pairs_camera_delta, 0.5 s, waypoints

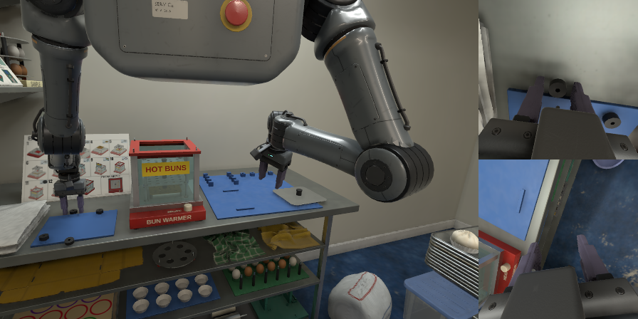R 105 67 866, -8 83 56, 76 41 -51, 56. L -642 199 1001, -5 97 24, 93 -4 35, 42. Base. Camera 482, 5 -97 -25

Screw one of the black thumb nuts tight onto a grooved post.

R: position x=+0 y=+0 z=+0 | L: position x=-1 y=+0 z=+0 rotation rx=+0.4 ry=-0.1 rz=+0.0 grip=-42 | base forward=+0 left=+0 turn_left=+0.0
